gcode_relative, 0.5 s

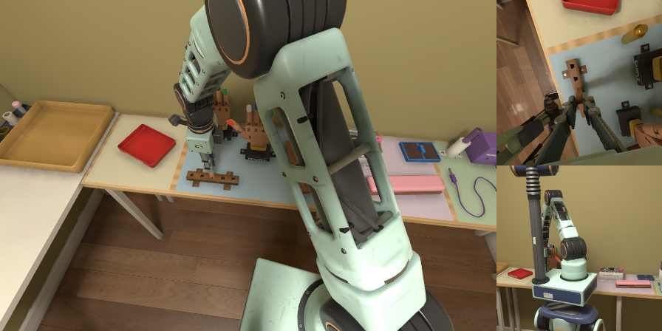R 362 380 95, 0 1 -100, 99 15 0, 15. Base. Camera -12 154 729, 53 15 -84, 26 -96 0

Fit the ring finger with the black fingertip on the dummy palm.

G91 G1 X6.3 Y-8.0 Z60.4 A0.0 B0.0 C0.0 S0.0
